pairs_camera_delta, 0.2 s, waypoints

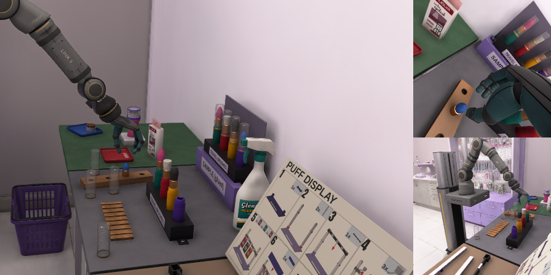R -234 35 1460, -9 94 32, 93 -4 37, 29, tips 13 18 104, 18 60 105, 3 60 105. Base. Camera 623, 9 -94 -32

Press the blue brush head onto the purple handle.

position x=+0 y=+0 z=+0 rotation rx=+0.0 ry=-0.1 rz=+0.0 grip=+1 thumb thumb_x=-1 thumb_y=+0 thumb_z=+0 index index_x=+0 index_y=+0 index_z=+0 middle middle_x=+0 middle_y=+0 middle_z=+0 | base forward=+0 left=+0 turn_left=+0.0
